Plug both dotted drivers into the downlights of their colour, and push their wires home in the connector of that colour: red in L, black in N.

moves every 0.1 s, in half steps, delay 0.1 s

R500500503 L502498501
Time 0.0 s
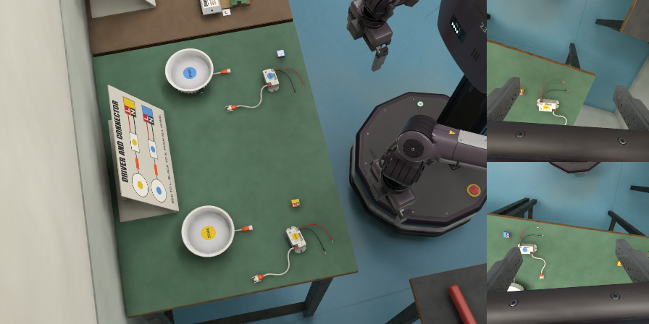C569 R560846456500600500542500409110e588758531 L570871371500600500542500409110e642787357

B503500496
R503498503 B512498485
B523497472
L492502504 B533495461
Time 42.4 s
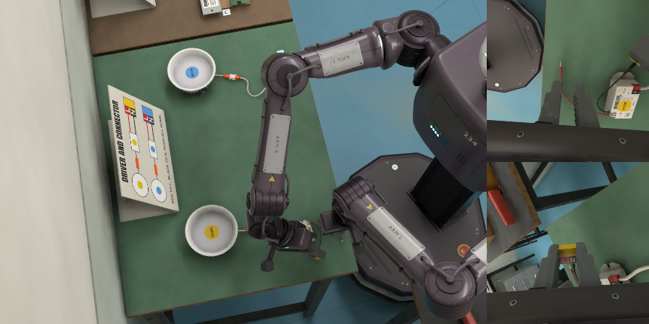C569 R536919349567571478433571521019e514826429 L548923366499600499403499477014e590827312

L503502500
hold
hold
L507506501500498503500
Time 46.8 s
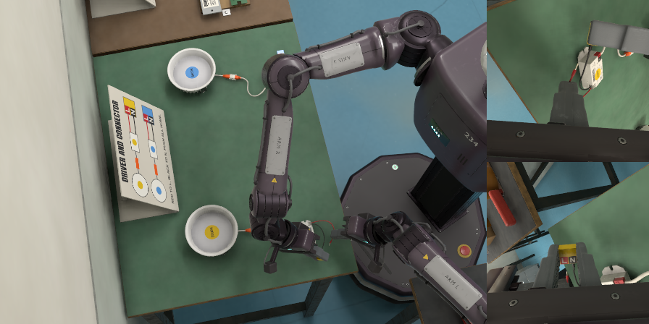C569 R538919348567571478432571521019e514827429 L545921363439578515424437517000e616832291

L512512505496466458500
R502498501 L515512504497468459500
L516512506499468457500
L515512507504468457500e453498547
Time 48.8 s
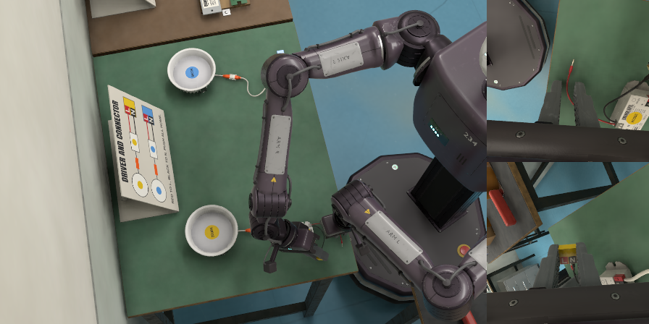C569 R538919349567571478433571521019e514827429 L550928366500600500404500471014e590831311

L502484501
hold
L503498500
L503498500
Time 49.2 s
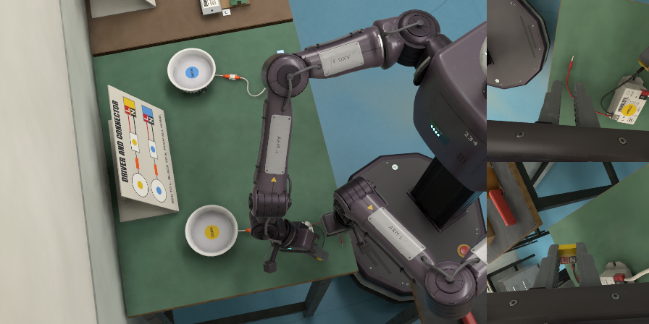C569 R538919349567571478433571521019e514826429 L551924366500600500404500471014e590827311

hold
hold
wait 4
L505506494500508500500
L506514489500514500500
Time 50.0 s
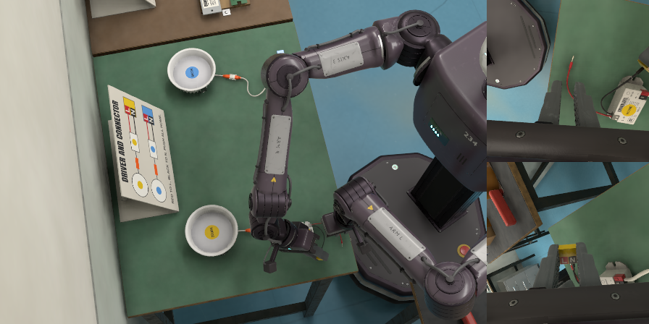C569 R538919349567571478433571521019e514826429 L551924366500600500404500471014e590827311

L505522488500516500500
L503524490500514500500
L502520494502508501500
L504512498502504501486
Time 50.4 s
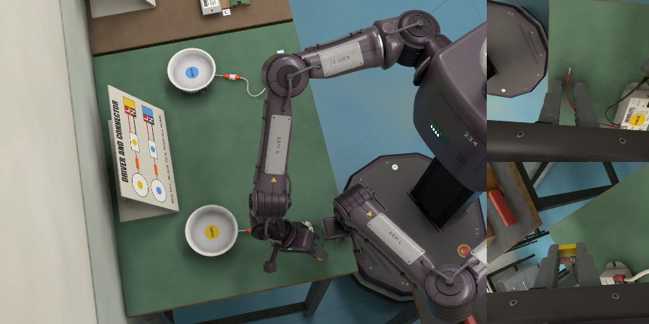C569 R538919348567571478433571521019e514826429 L551929364500600500402500482014e591828311

hold
L502502501
hold
hold
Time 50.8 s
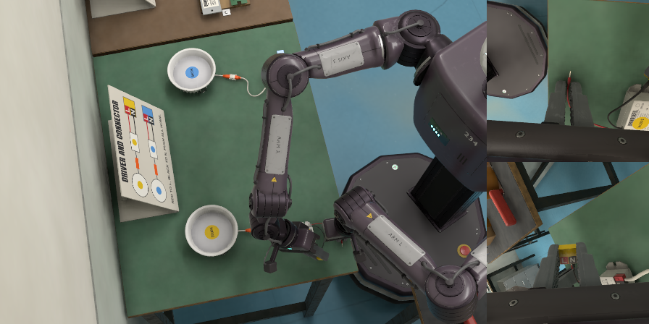C569 R538919349567571478432571521019e514826429 L551930364500600500401500484003e591829310

hold
L500500500
L500494500
L500488500499500502500
L500478500498504509500
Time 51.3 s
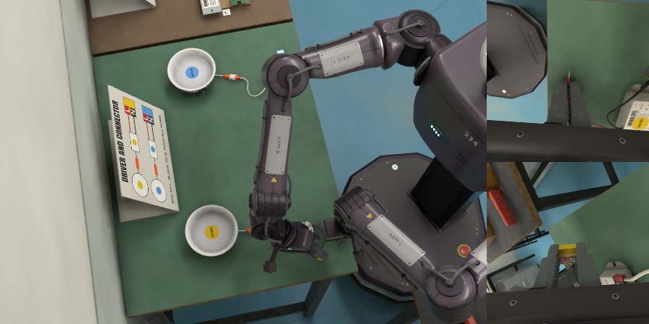C569 R538919348567571478433571521019e514827429 L551930363500600500401500484002e591829310

L497476500496512520500
R504498501 L493478499496520533500
R506500502 L490482497498526543500
R507502504 L488484495500528547500e545490454
